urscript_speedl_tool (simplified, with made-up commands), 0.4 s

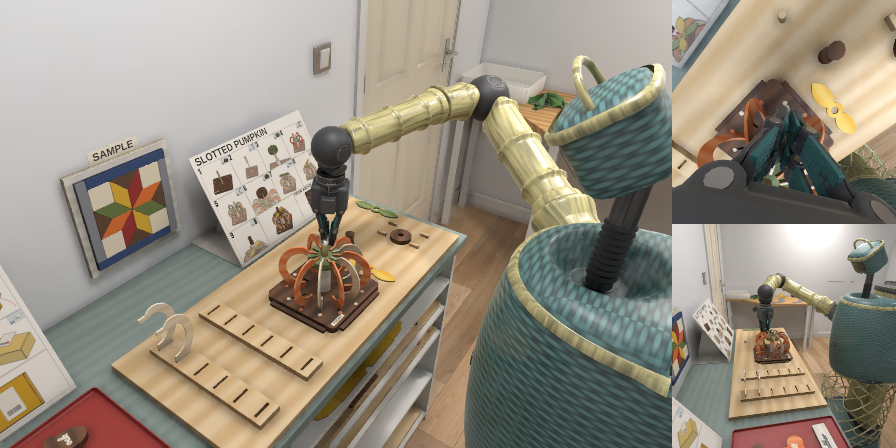R -4 674 984, -1 100 2, 100 1 -10, 3. Camera 803, 1 54 84, 100 -2 0

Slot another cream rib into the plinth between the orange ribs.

speedl(in_tool([-0.002, -0.002, 0.000, 0.01, 0.01, 0.00]), a=5)
rq_move(223)
